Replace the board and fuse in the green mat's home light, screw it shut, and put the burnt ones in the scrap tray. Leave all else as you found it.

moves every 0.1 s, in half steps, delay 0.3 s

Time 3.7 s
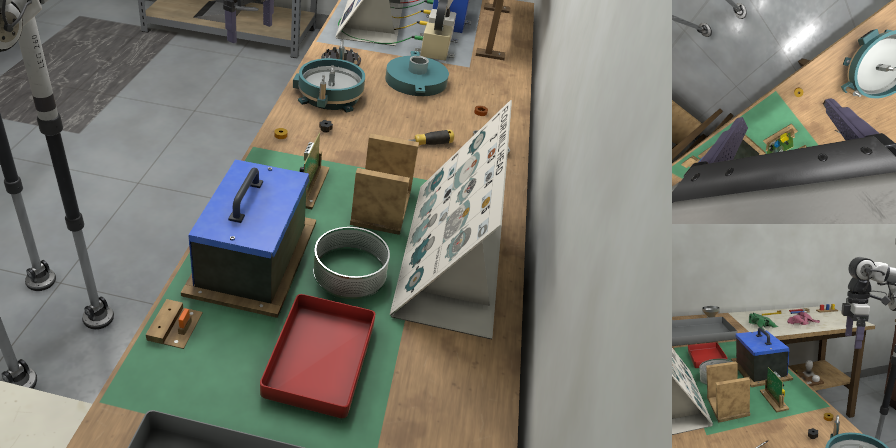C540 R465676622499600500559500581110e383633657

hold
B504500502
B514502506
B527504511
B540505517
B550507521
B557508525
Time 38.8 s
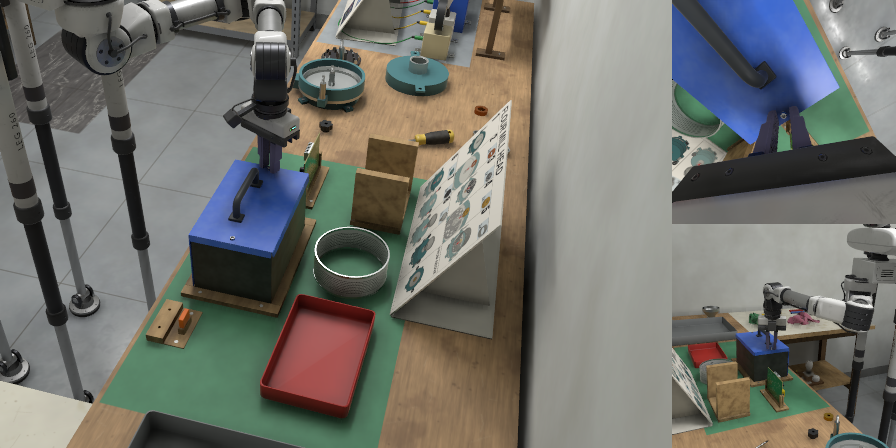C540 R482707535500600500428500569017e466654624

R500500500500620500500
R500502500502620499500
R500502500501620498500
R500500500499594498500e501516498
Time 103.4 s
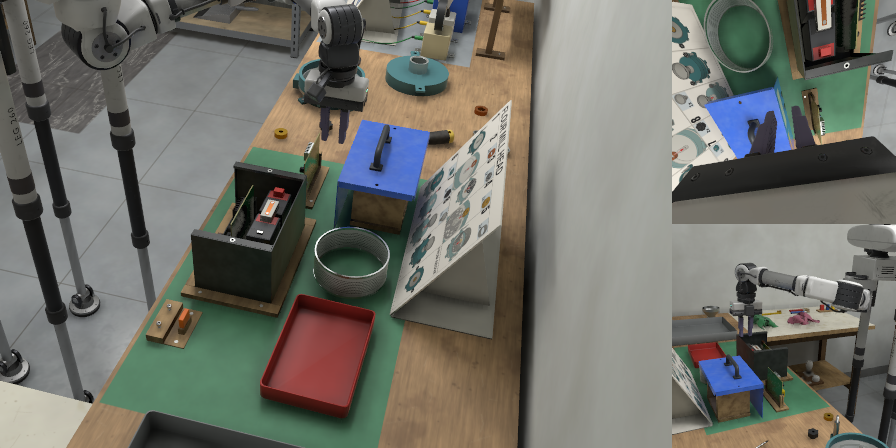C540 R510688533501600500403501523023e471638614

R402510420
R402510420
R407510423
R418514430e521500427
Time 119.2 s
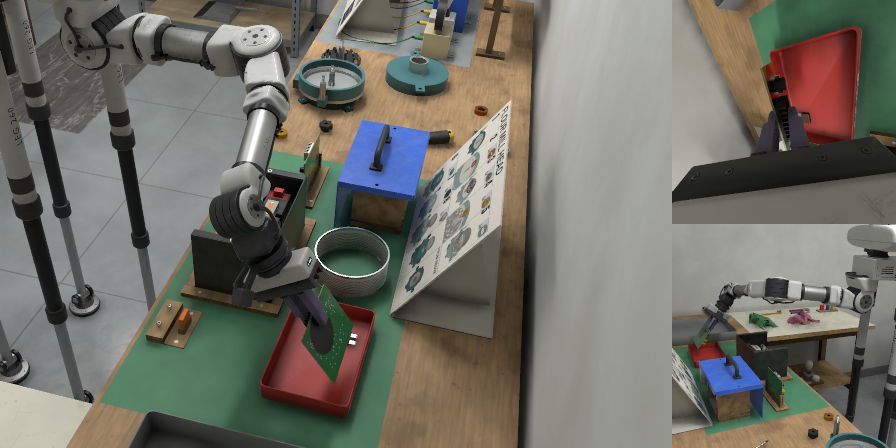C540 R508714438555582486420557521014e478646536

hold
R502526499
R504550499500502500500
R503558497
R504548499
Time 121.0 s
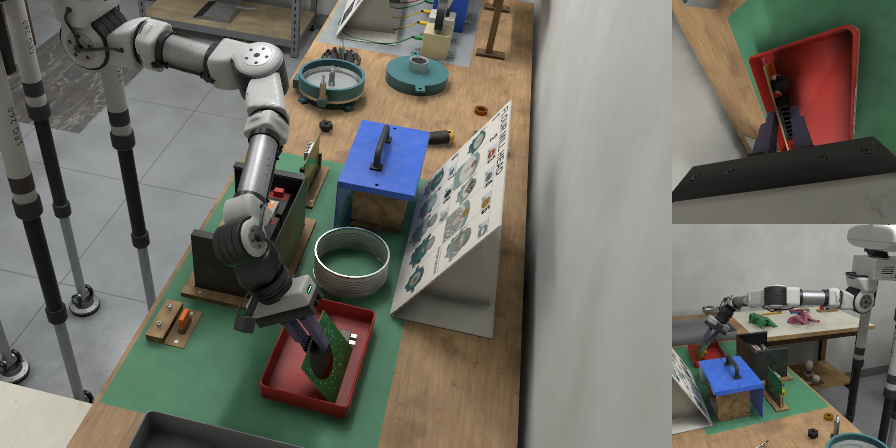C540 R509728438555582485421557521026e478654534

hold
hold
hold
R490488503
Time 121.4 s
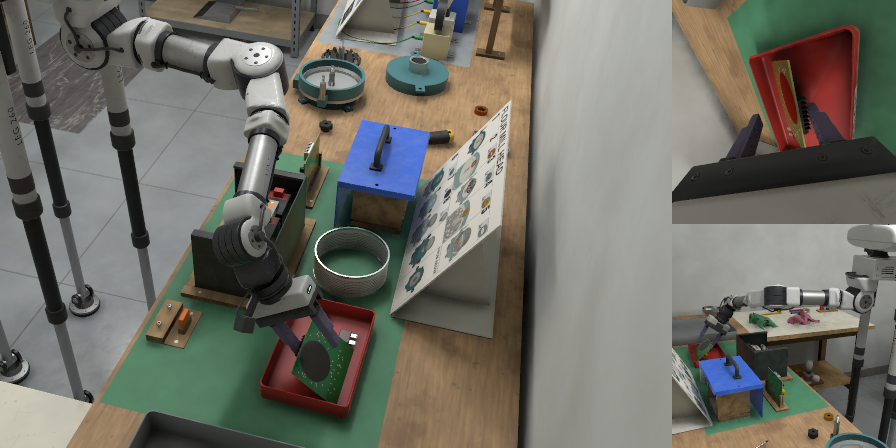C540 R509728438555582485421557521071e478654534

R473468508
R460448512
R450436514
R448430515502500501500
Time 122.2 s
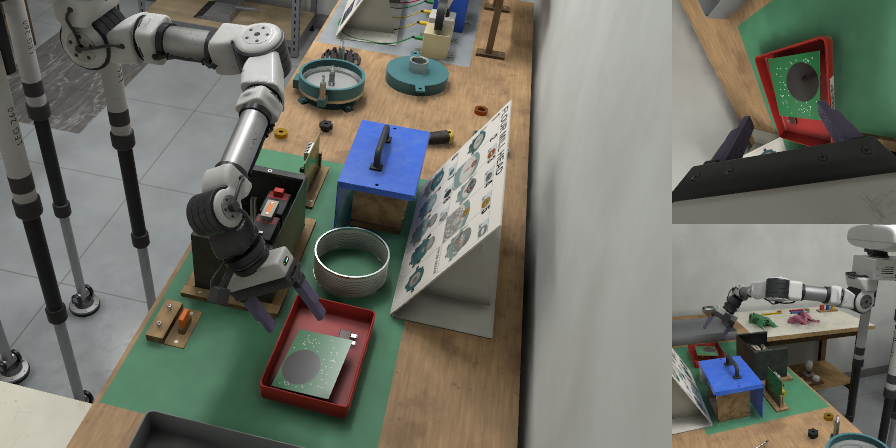C540 R498714441555582485421557521090e478645538

R501490583503498512500
R507500606504500513460e520498598
R510502622504500515473
R510504630505498517500
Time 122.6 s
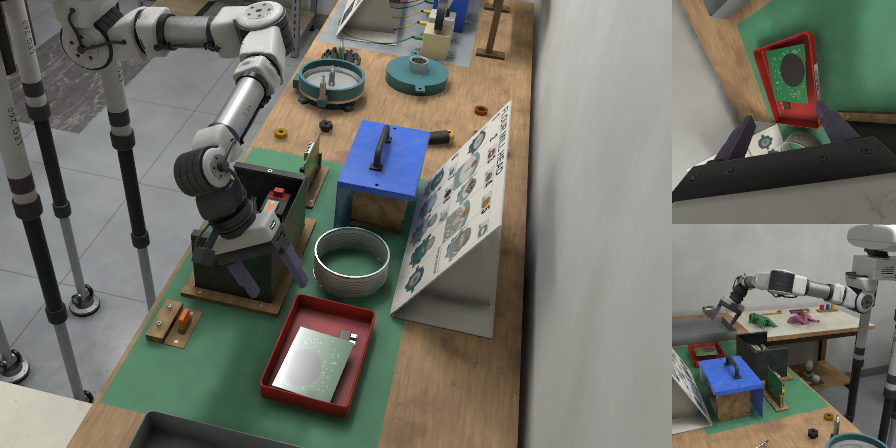C540 R492703449549586486417551522078e480638545

R511504632507498517500
R513502634507498517500
R513502634505498517500
R511502632505500517500
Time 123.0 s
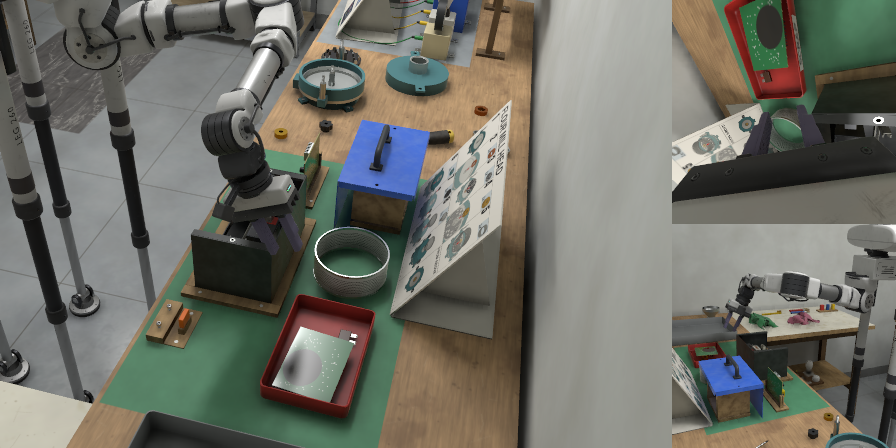C540 R494703474540591489412542523036e483637570

R511504632505500517500
R511502632505498517500
R511502634505498517500
R511502632505498517500e440516602
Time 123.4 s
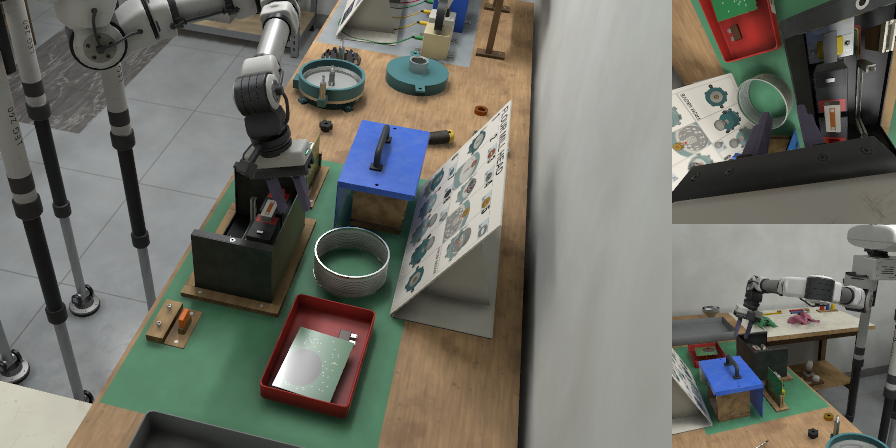C540 R497703502529595492407530524036e478636597

R511502632505498517500
R511502632505500517500
R511500632504500515500
R510500622504498515500
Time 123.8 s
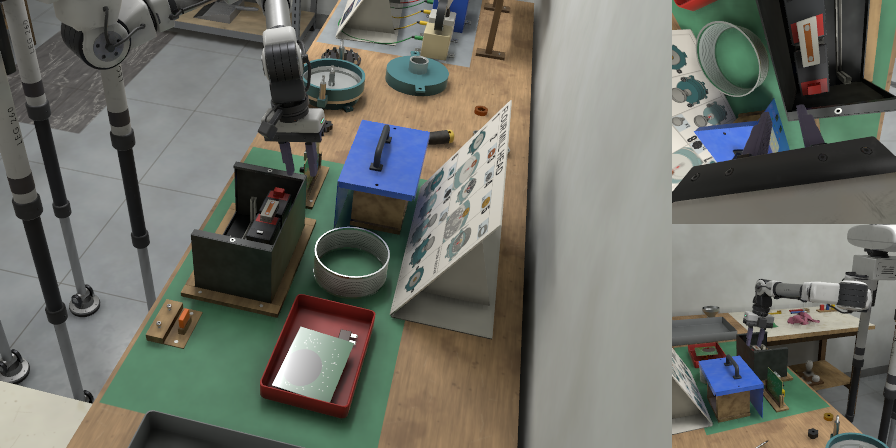C540 R499703531517598495404518523036e467638621

R509500604504498513500
R505506577503500510500
R504516551504500505500
R503516526
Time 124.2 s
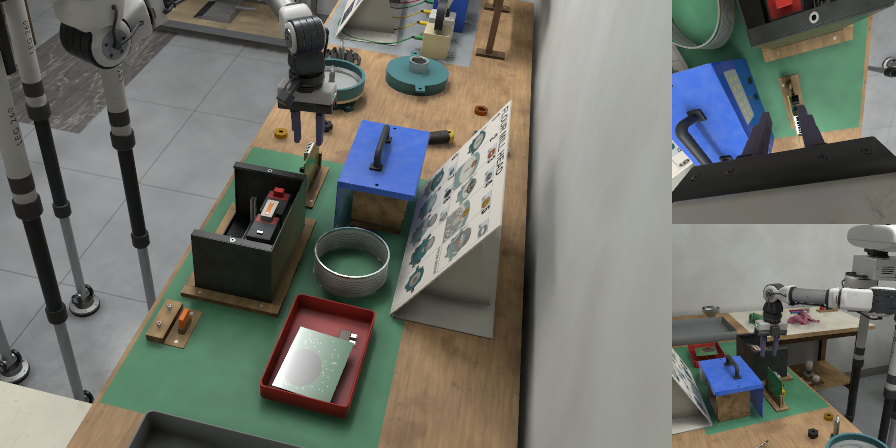C540 R501703558505600498403505523036e452641637

R503508510
R501502502
hold
hold
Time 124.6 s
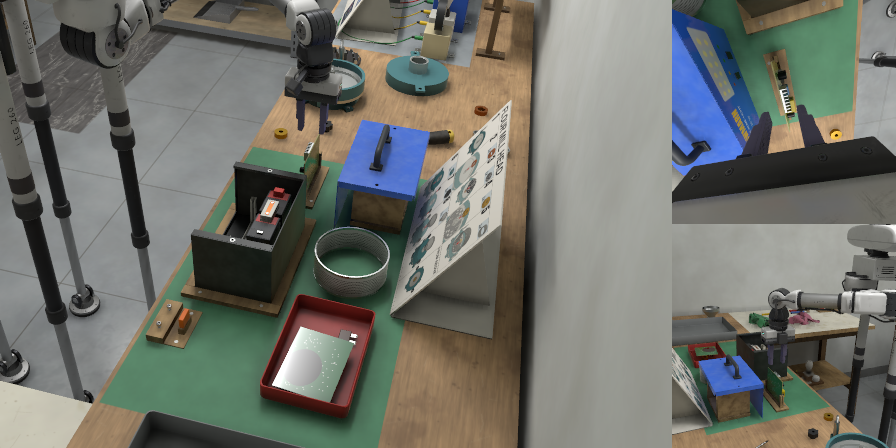C540 R502706570500600500403500523036e446642642

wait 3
R497526497499500502500
R496550495
R497564497
R499562498
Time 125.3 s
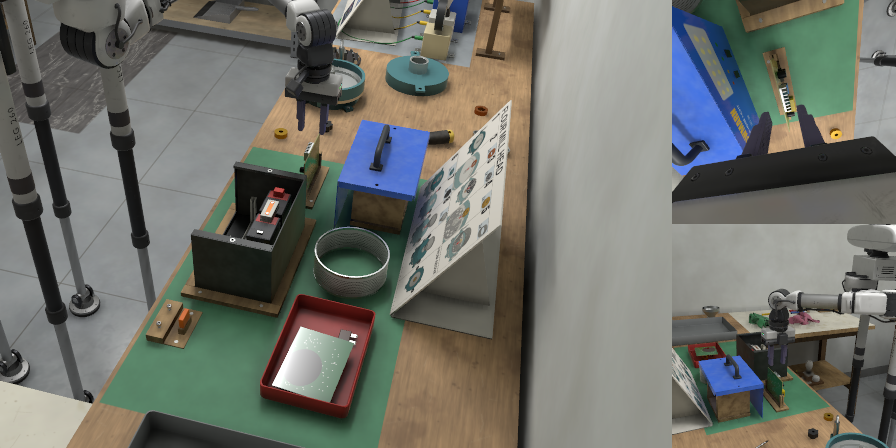C540 R502706571500600500403500523036e446642642

R500550500
R500534500
R500518500
hold
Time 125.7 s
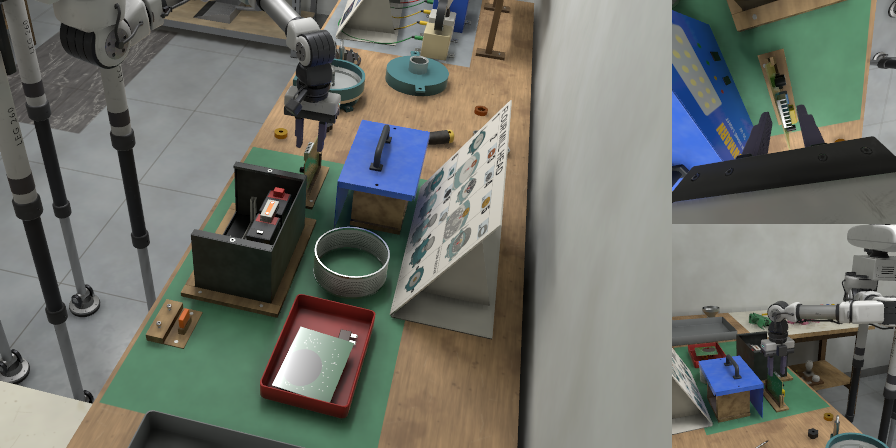C540 R502718570499600500403499523036e448648642

hold
R500500500500500500464
hold
hold
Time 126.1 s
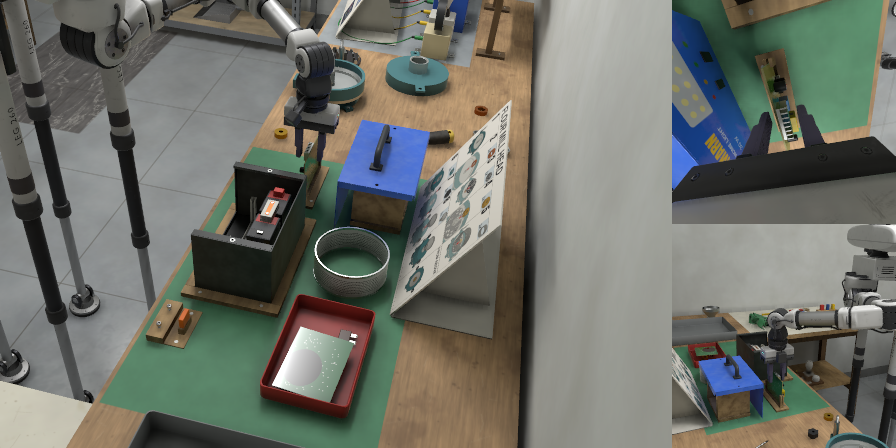C540 R501723570499600500403499523036e448650642

hold
hold
hold
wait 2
R500480500
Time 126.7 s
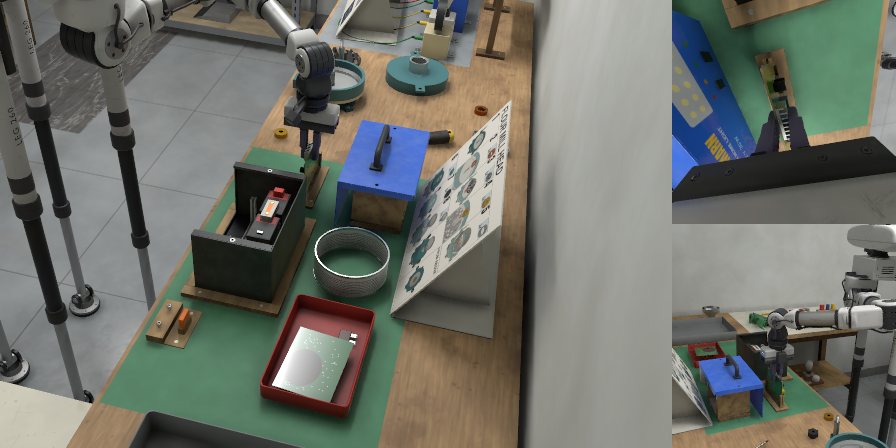C540 R501723570499600500403499523014e448650642

R500458500
R500432500
R500410500
R498390501
R498380499
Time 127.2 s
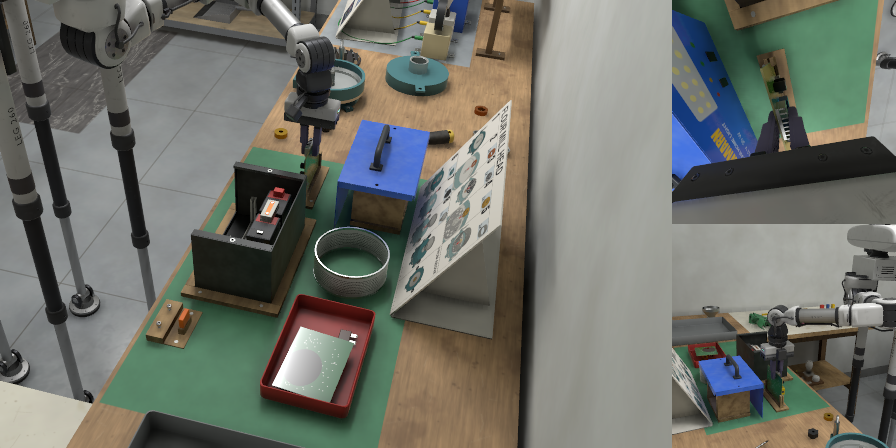C540 R502719570499600500403499523014e448648642

R496394493
R491418484
R480446466
R469466449
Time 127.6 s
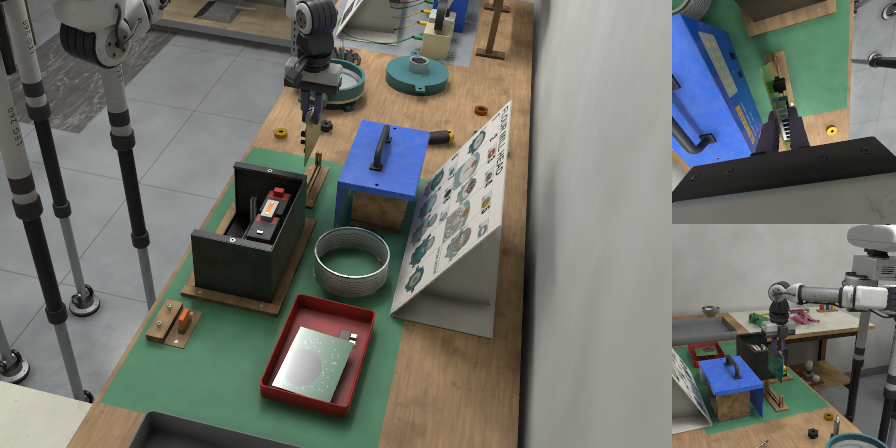C540 R501696570500600500403500523014e445637641

R453484424
R443492402
R435496390
R432496386e562498439
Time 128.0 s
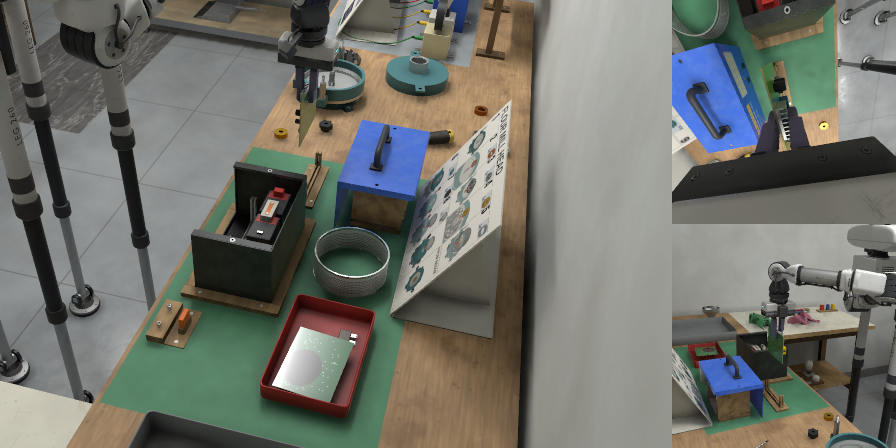C540 R497683563499600500403499523014e446630638

R431496389e570512430
R436496391e563500422
R444502406e548486422
R453510424e543506434
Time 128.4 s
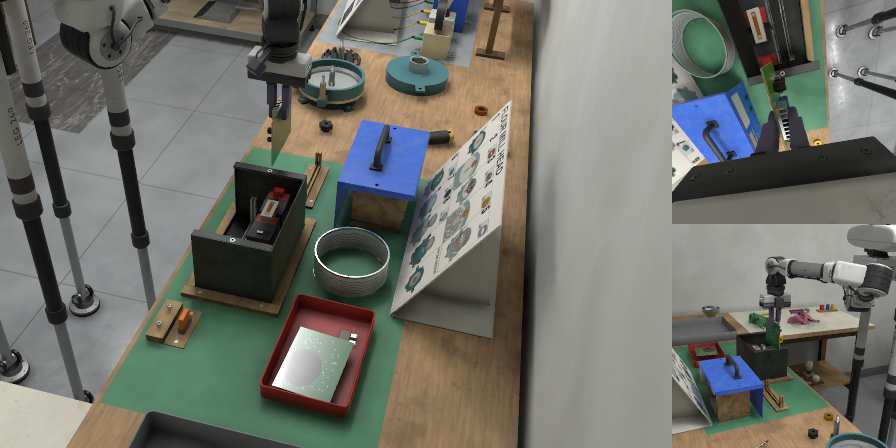C540 R484682541500600500403500523014e457626627

R469530449e541536453
R482548468e532542472
R492556486
R496552495
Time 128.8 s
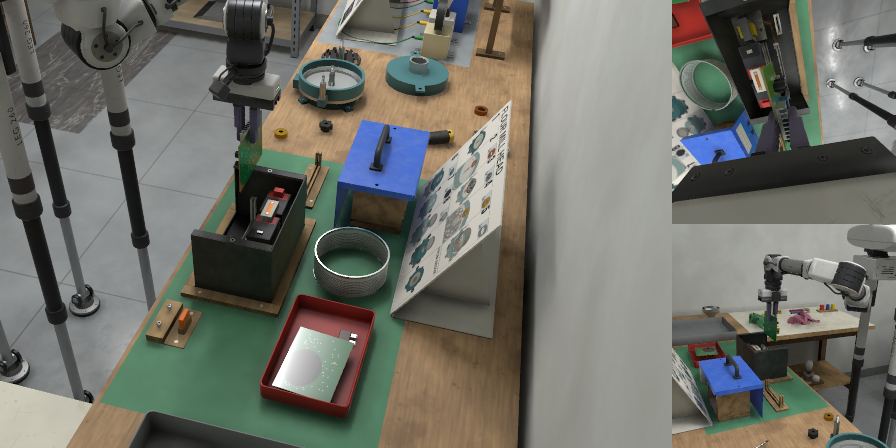C540 R471682520500600500403500523014e469626611

R498532501
hold
hold
hold
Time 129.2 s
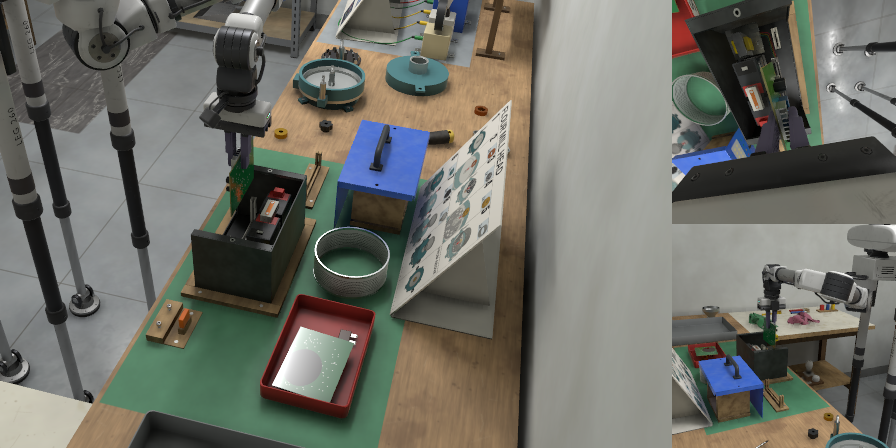C540 R469693516499600500403499523014e473633607

hold
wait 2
R502514499
R502530499
R500532500
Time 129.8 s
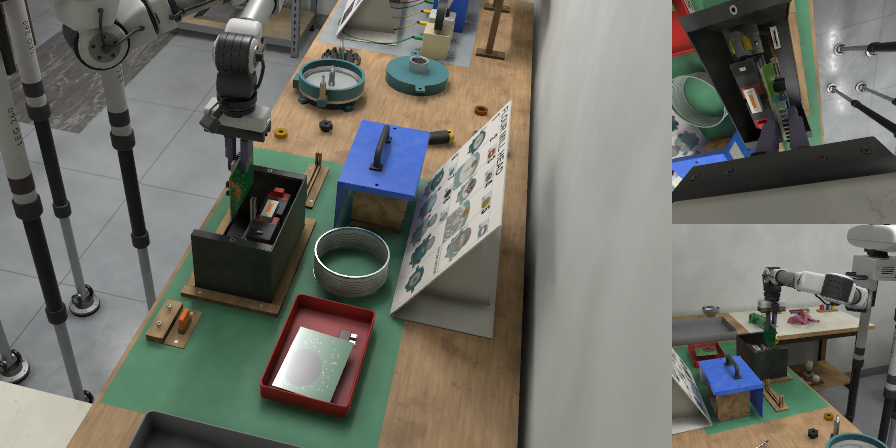C540 R469695516499600500403500523014e473634607

R499526502
R500522500499500498500
R500526500
R500536500
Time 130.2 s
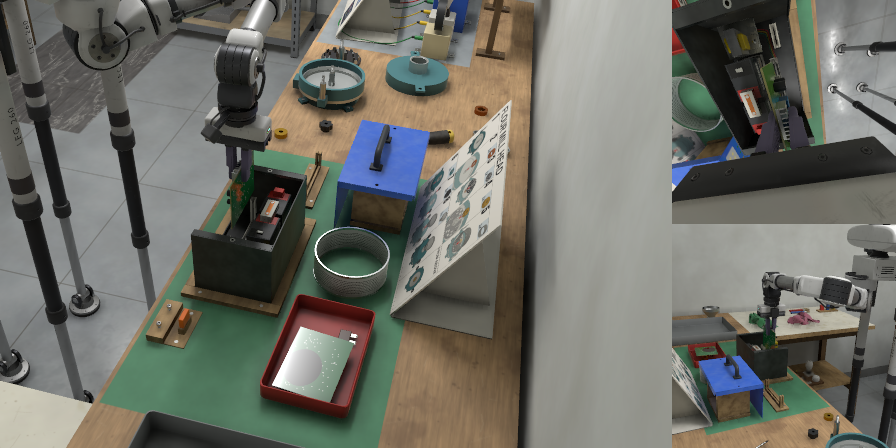C540 R469700516499600500403500523014e474636607

R500548500
R500556500
R500558500
R500546500
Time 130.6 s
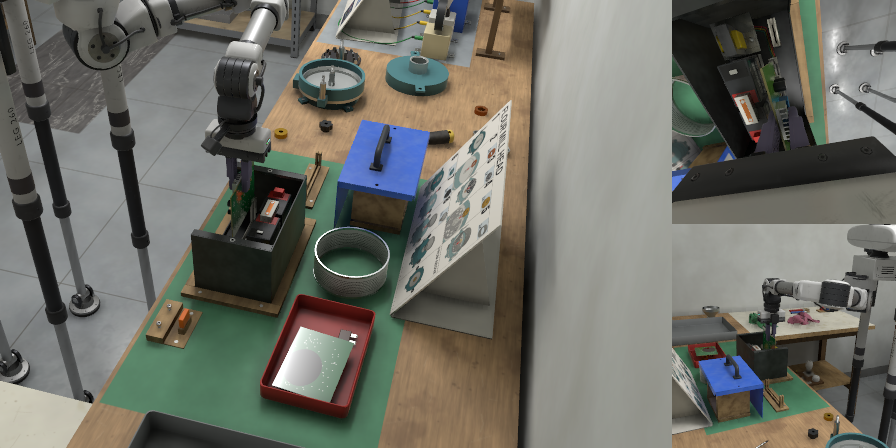C540 R469707516500600500403500523014e475638606

R501530502
R500520500
R502516499
R502514499
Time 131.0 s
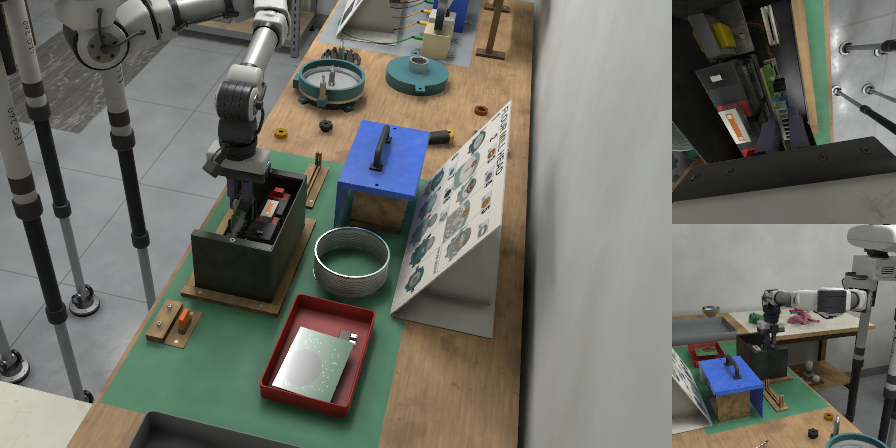C540 R469718516500600500403500523014e476644606

R500512500
R500508500
hold
hold
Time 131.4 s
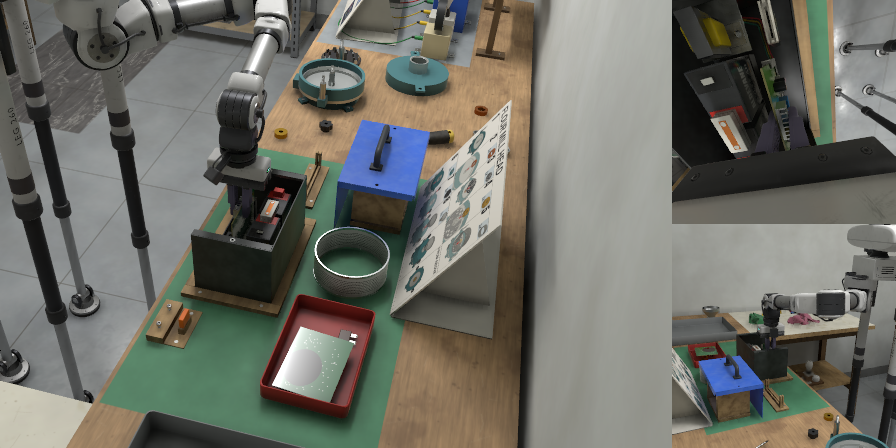C540 R469722516500600500403500523014e477646605

hold
hold
R500500500
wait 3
R500500500500500500522
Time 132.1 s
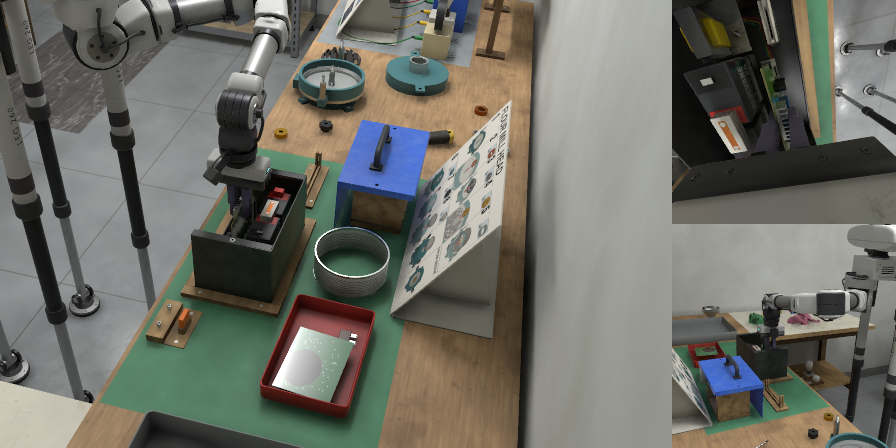C540 R469722516500600500403500523014e477646605

hold
hold
hold
hold
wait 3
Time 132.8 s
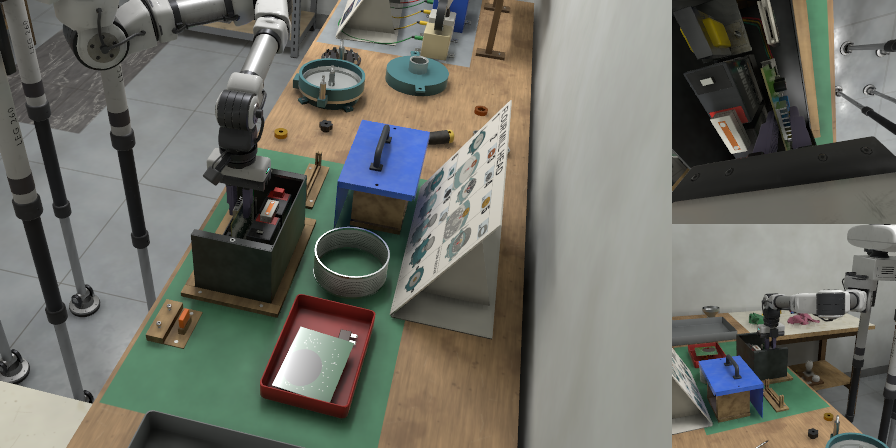C540 R469722516500600500403500523025e477646605

R500492500
R500470500
R500444500
R500422500
R499418496502500499487
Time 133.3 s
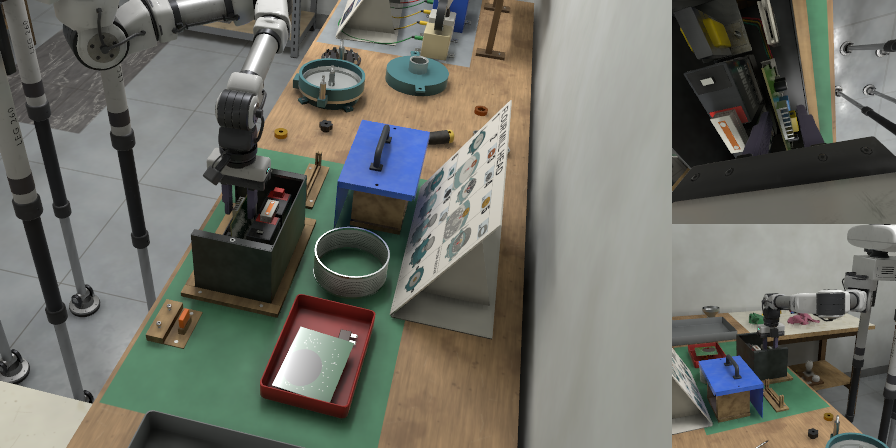C540 R469721516500600500403500523036e477646605

R496434485
R489456468
R483478447
R477492426
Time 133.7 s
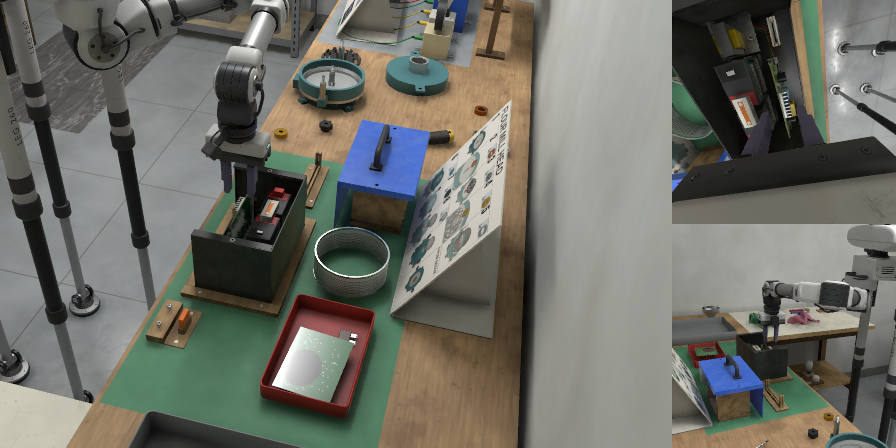C540 R469706516501600500403501523036e475638606

R468502403
R462506390498500501500
R461508384
R463508384
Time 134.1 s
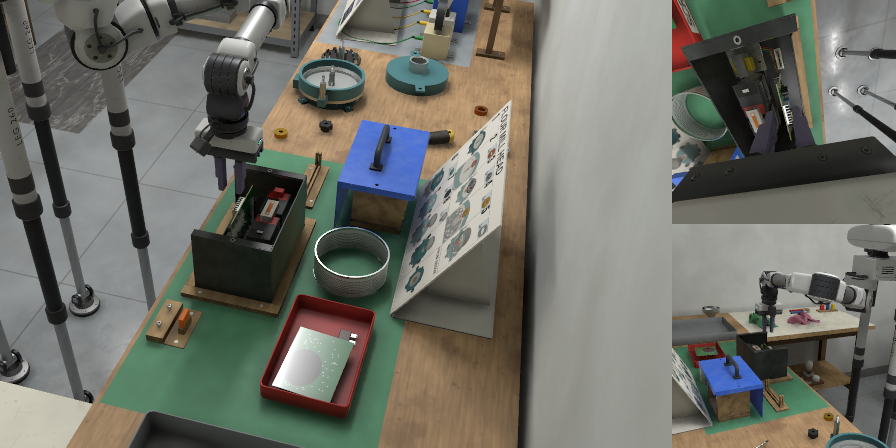C540 R465700505500600501403500523023e478634594

R463508384
R465508393
R471514415
R480524437
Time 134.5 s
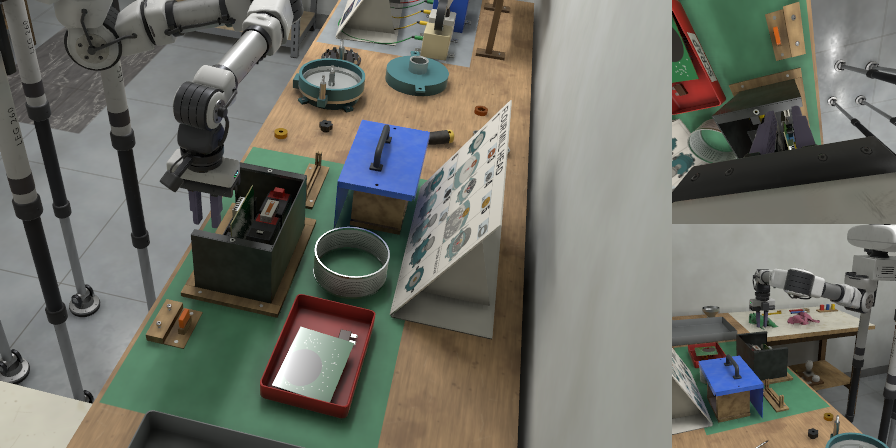C540 R457702481500600500403500523023e482634568

R488542460
R493562477
R498582492
R499588498
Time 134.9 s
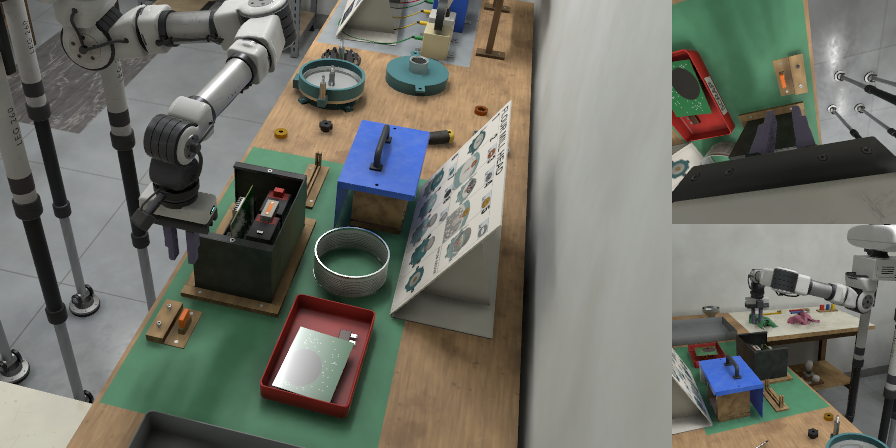C540 R451705462500600501403500523023e480636547

R500574500
R502548499
R502522501
hold
